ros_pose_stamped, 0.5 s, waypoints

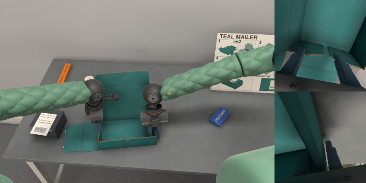R 613 13 34, -36 4 -93, -9 -100 0, 23. L 703 241 86, 3 -1 -100, -100 8 -4, 63. Base. Camera 69 196 933, 67 -13 -73, -21 -98 -1
right_pose: {position: {x: 0.6133, y: 0.0135, z: 0.0340}, orientation: {x: -0.982, y: 0.046, z: 0.183, w: 0.010}}
right_gripper: {position: 0.0232}
left_pose: {position: {x: 0.7031, y: 0.2411, z: 0.0861}, orientation: {x: -0.678, y: 0.735, z: -0.015, w: 0.010}}
left_gripper: {position: 0.0626}
base: {forward: 0.0000, left: 0.0000, turn_left: 0.000}

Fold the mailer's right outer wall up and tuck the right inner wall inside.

right_pose: {position: {x: 0.6115, y: 0.0030, z: 0.0337}, orientation: {x: -0.982, y: 0.046, z: 0.181, w: 0.007}}
right_gripper: {position: 0.0082}
left_pose: {position: {x: 0.7015, y: 0.2422, z: 0.0744}, orientation: {x: -0.680, y: 0.734, z: -0.007, w: 0.005}}
left_gripper: {position: 0.0640}
base: {forward: 0.0000, left: -0.0001, turn_left: 0.000}
